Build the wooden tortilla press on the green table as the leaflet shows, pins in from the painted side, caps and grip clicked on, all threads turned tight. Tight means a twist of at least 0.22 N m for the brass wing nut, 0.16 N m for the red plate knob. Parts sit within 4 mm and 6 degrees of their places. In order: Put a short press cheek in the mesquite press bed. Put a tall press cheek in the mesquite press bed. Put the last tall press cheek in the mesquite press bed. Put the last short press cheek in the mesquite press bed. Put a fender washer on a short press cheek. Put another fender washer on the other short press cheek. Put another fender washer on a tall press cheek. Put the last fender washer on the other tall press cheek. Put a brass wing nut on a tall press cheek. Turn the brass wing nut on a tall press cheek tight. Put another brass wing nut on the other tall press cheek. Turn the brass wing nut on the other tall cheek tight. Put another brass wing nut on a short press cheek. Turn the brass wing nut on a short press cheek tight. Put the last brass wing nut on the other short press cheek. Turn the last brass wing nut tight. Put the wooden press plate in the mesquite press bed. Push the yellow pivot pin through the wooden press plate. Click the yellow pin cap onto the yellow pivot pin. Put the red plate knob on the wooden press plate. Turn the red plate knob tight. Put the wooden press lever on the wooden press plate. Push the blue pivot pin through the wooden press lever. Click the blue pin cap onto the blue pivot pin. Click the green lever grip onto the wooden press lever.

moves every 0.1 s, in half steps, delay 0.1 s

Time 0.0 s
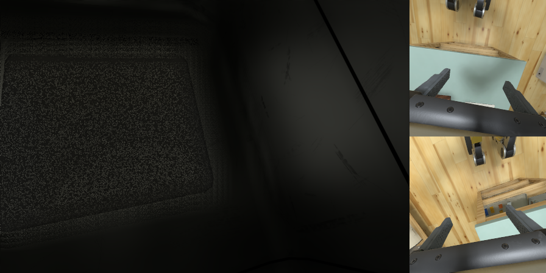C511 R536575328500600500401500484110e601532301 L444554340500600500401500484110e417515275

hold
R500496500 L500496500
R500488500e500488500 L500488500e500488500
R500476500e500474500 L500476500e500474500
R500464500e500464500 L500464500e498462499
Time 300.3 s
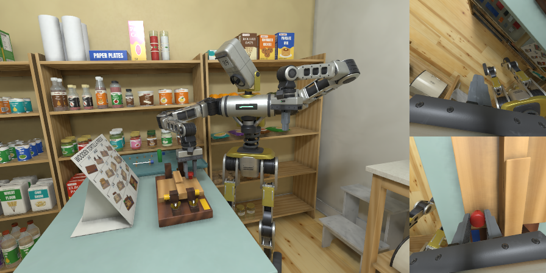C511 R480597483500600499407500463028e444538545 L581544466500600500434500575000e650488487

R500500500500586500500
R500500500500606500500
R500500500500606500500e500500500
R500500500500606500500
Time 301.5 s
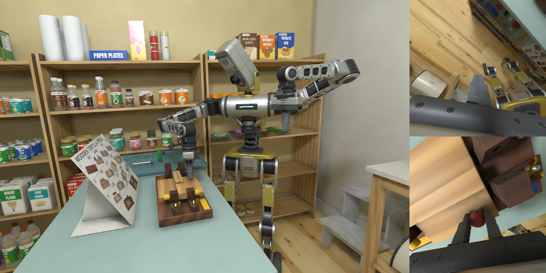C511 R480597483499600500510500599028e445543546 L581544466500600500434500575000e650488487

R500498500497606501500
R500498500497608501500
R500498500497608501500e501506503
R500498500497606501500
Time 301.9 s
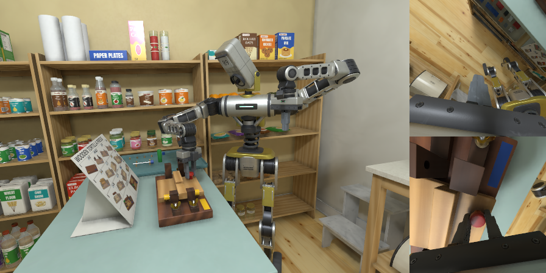C511 R480597483500600500578500563028e446545546 L581544466500600500434500575000e650488487

R500498500499606502500
R500498500500606500500
R500498500500606500500
R500498500500606500500e502506501
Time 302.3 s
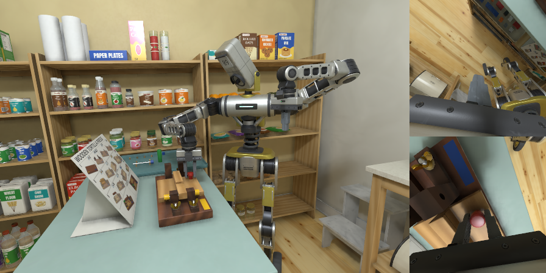C511 R480597483500600500600500490028e446547546 L581544466500600500434500575000e650488487

R500498500500606500500
R500498500500606500500
R500498500499606502500
R500498500499606502500
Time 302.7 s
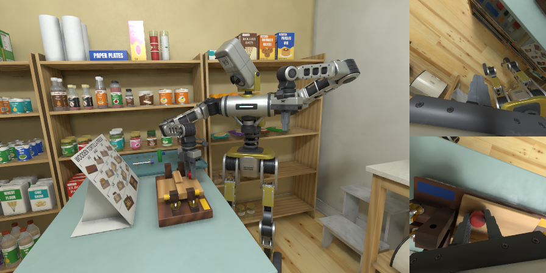C511 R480597483500600500564500423028e447549547 L581544466500600500434500575000e650488487

R500498500498606499500e503510502
R500498500498606499500
R500498500498606499500
R500498500498606499500
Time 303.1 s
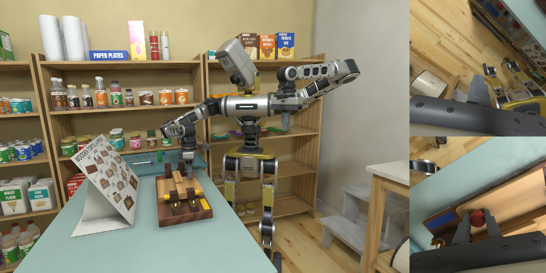C511 R480597483500600500491500400028e448552547 L581544466500600500434500575000e650488487

R500498500498600499500
R500498500500564500500
R500498500499524502510
Re496492500
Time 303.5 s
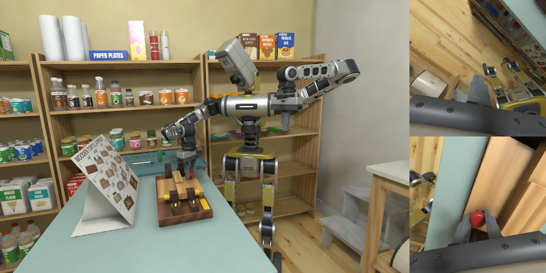C511 R480597483500600500432500426028e450556547 L581544466500600500434500575000e650488487

hold
hold
R500502500500492500500
R500500500500458500500
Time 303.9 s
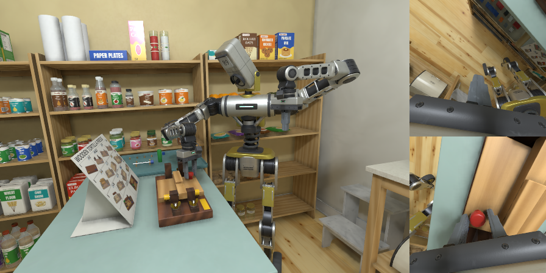C511 R480597483499600499431499428038e449555547 L581544466500600500434500575000e650488487

R500500500502420501500
R500500500502400501500
R500500500501396498500
R500500500501396498500
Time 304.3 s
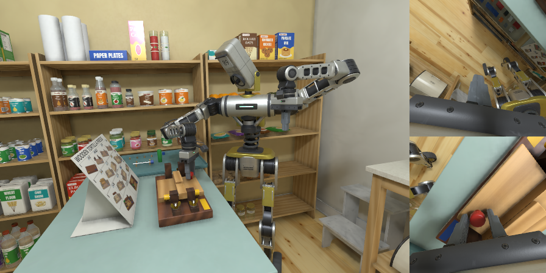C511 R480597483499600500473499404038e449553547 L581544466500600500434500575000e650488487

R500500500500396500500
R500500500500396500500e494484499
R500500500500398500500
R500500500500398500500
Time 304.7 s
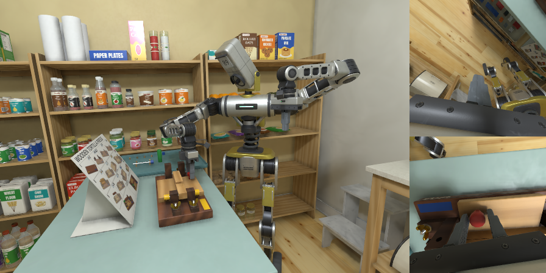C511 R480597483500600500548500412038e447550547 L581544466500600500434500575000e650488487

R502500501502396501500
R500498500501396503500
R500500500500396500500e494482499
R500500500500396500500
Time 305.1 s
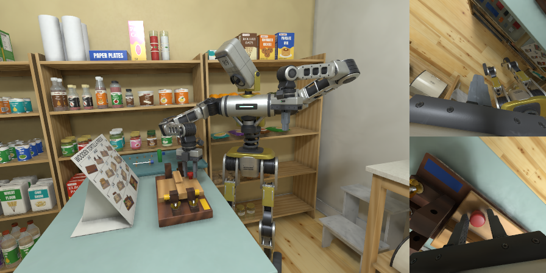C511 R480597483499600500595501469038e447548546 L581544466500600500434500575000e650488487

R498500499500404500500
R500502500500440500500
R500502500500478500500
hold
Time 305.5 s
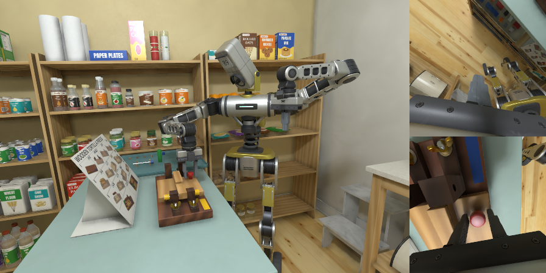C511 R480597483500600500595500531038e446545546 L581544466500600500434500575000e650488487

hold
R500500500500500500462
hold
hold
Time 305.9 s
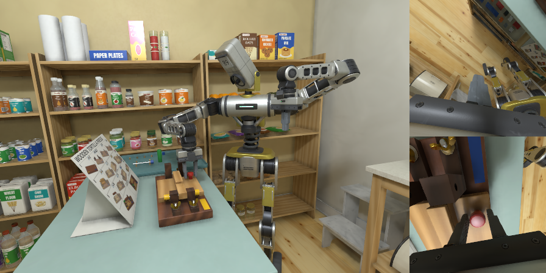C511 R480597483500600500594500533029e446546546 L581544466500600500434500575000e650488487

hold
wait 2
R500500500500540500500
R500500500500578500500
R500500500500594500500
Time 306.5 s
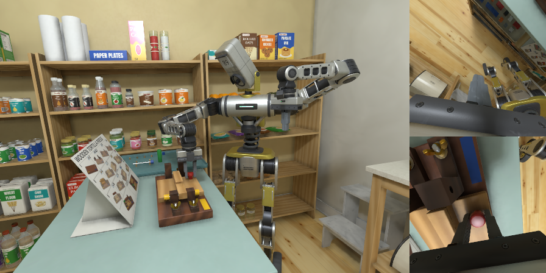C511 R480597483500600500599500514028e446546546 L581544466500600500434500575000e650488487

R500500500500596500500
R500500500500598500500e502506501
R500500500498596499500
R500500500498596499500
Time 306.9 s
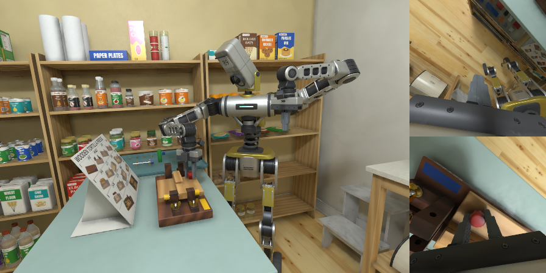C511 R480597483499600500585500447028e447548546 L581544466500600500434500575000e650488487

R500498500500594500500
R500498500498586499500
R500498500498574499500
R500498500498568499500
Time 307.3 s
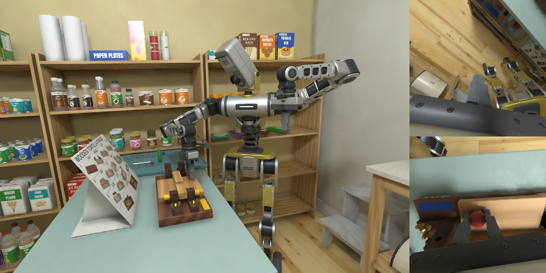C511 R480597483499600500535500406028e448551547 L581544466500600500434500575000e650488487

R500498500498568499500e502504501
R500498500498570499500
R500498500498570499500
R500498500500570500500
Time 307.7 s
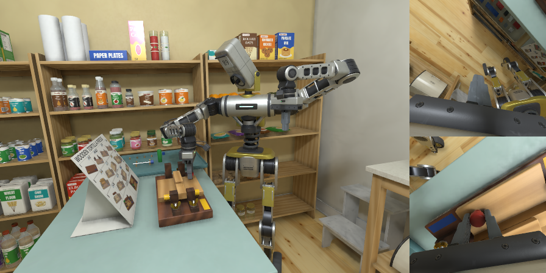C511 R480597483500600500487500401029e448552547 L581544466500600500434500575000e650488487

R500500500500566500500
R498500499499544502500
hold
R501500498500506500500
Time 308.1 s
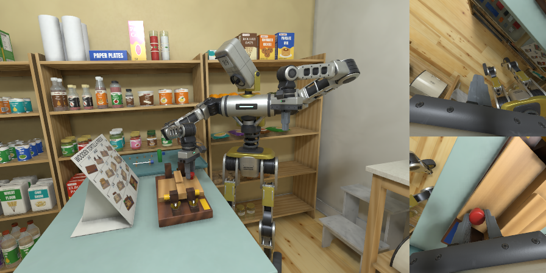C511 R480597483499600500452500412028e449554547 L581544466500600500434500575000e650488487

hold
hold
R497500498500498500500
R493500500
R490500501500496500500
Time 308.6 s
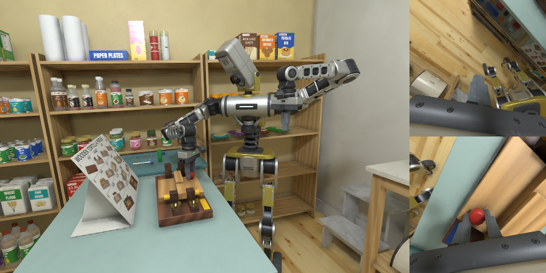C511 R480597483499600500452500412028e449554547 L581544466500600500434500575000e650488487

R490500501
hold
hold
hold
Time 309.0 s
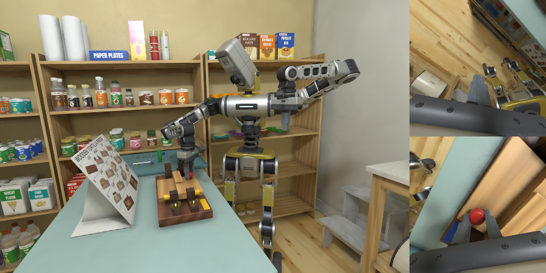C511 R479597483500600500454500411028e449554548 L581544466500600500434500575000e650488487

R496500500500500500514
hold
hold
R502500501
R502482501
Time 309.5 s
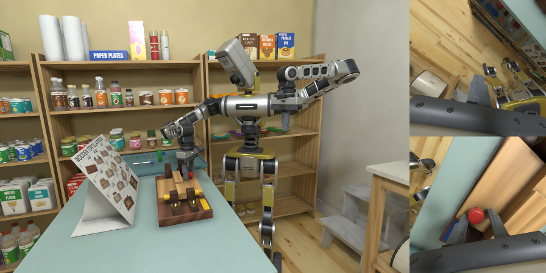C511 R478597483500600500453500412042e448554548 L581544466500600500434500575000e650488487

R499452502
R486428508502502501500e484460495
R467418520503506502500e472440509
R445430535503510502500e463434532
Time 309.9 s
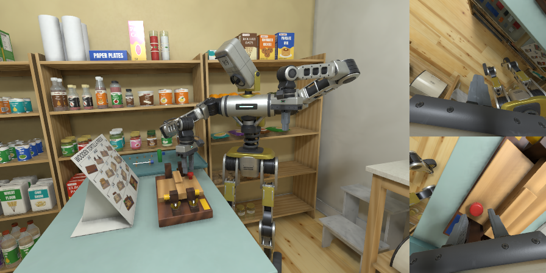C511 R478588484499600500453500412042e447550547 L581544466500600500434500575000e650488487

R425456549505514503500e460442556
R414480556506518501500e465456568
R410494558506520501500
R408498557505518503500
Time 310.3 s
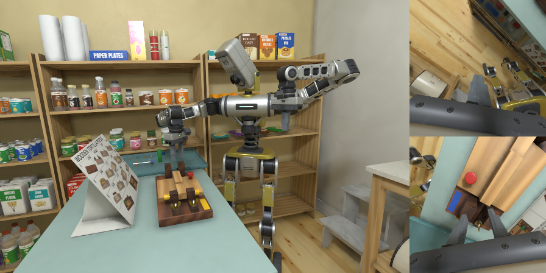C511 R463578494498600504444502417042e439538558 L581544466500600500434500575000e650488487

R408500557507518504500
R408500557507518504500
R408500557505518503500
R408500557505518503500
